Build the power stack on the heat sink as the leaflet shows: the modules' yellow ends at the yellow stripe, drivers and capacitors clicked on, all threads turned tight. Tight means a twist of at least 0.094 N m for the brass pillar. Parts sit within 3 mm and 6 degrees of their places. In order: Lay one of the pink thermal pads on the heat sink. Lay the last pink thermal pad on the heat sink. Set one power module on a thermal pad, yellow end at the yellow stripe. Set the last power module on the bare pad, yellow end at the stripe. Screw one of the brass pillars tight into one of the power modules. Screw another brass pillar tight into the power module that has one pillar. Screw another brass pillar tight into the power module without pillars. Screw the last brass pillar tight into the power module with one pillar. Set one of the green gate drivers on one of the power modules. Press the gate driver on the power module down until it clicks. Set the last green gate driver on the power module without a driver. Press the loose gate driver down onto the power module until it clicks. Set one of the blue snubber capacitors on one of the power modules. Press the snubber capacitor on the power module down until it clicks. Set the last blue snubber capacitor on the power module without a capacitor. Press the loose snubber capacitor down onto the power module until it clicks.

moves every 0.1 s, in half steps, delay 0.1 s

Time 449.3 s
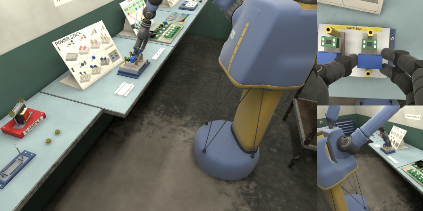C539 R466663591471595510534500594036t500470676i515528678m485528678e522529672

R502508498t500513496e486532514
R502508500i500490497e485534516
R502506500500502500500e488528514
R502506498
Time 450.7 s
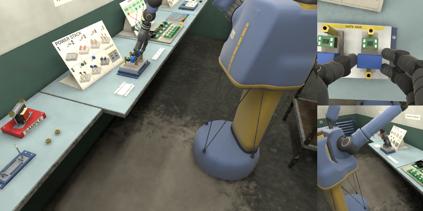C539 R466666591471595511535500594040t500467677i515529678m485529678e519535674

R502488498
R502476498499500496500
R502466498497500491500i500502500m500502500
R502464502498500489500i500502500
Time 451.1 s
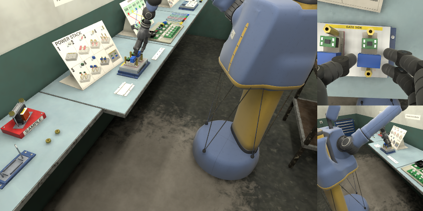C539 R466663591473596510535500594046t500465677i515532678m485533678e520535675

R503472507496500487500
R507484519496500487500
R511492534496500489500
R514500537495500491500
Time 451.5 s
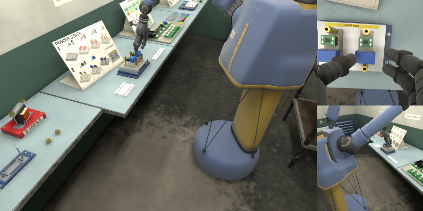C539 R467659593480598508535500594047t500465677i515534678m485534678e523534679

R513502530497500493500
R510502516499500496500
R504498503
Re500498498
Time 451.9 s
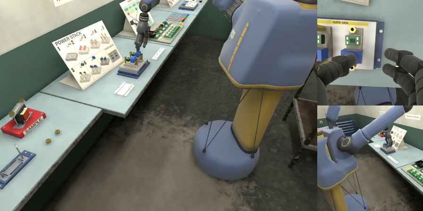C539 R469659600485599505534501594047t500465677i515534678m485534678e525537687

hold
hold
hold
hold
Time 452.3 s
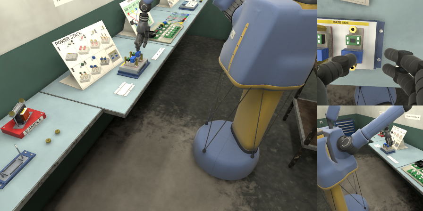C539 R469659599485599505534500594047t500465677i515534678m485534678e526536687

R502500498
R502506498
R502510498
R502512498
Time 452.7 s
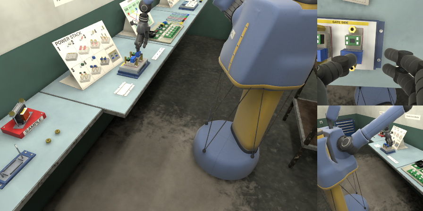C539 R469660599486599505534500594047t500465677i515534678m485534678e525536687

R502514500t500499500
R502520500t500498501
R502524500
R502528502t500497502
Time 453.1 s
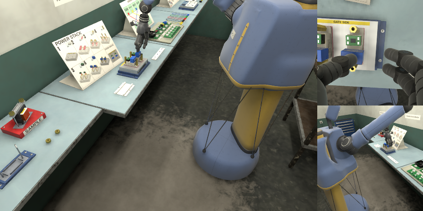C539 R469661599485599503534502594046t500466675i515534678m485534678e525537688

R504528503
R504528503t500495503
hold
Rt500494503
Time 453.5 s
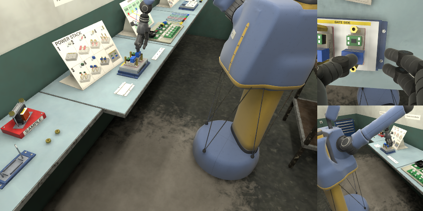C539 R469661599484599501534504594045t500467675i515534678m485534678e526539690

Rt500494504
R504516503t500484503i500509500m500509500
R504500503t500478503i500511500m500512500
R505474495t500477502m500510500
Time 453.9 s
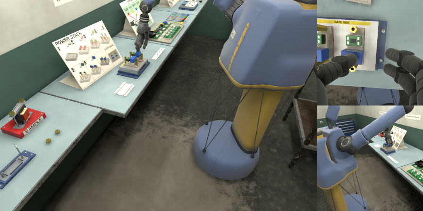C539 R469661599484599501534504594048t500465676i515536678m485536678e526539690

R507442481506500501500t500480501i500505500
R514416462501500506500t500498500e519452481
R524412439496500512500t500507499e521452481
R526418425494500515500t500509499e518458478
